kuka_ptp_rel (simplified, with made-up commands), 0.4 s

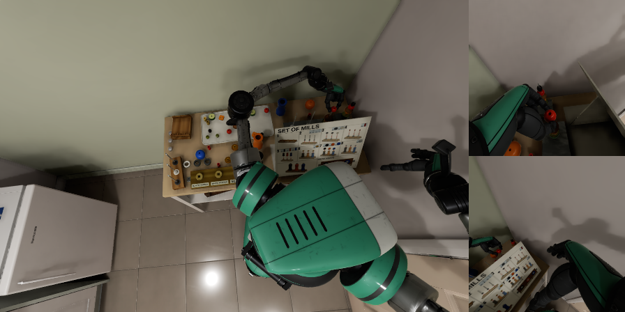R joints 23 133 38 129 130 -65 99, 328 -108 439, 16 52 -84, 87 -47 -13, 96, tips 15 -12 123, 21 106 124, 4 106 125, -13 107 122, -28 104 102. L joints 112 48 -110 80 134 -51 -8, 574 141 195, -26 -38 -89, -83 56 1, 12, tips 16 -27 124, 15 -63 126, 6 -45 63, -10 -43 56, -22 -41 51. Torso joints 275. Base. Camera -104 110 1070, 24 28 -93, 59 -80 -9

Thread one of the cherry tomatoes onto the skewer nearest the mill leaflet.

R: PTP_REL {A1 -0.01, A2 0.04, A3 0.04, A4 -0.05, A5 0.03, A6 -0.02, A7 -0.01}
L: PTP_REL {A1 -1.03, A2 -0.07, A3 -1.95, A4 0.47, A5 1.05, A6 2.54, A7 -1.85}
L: GRIP(0.0)
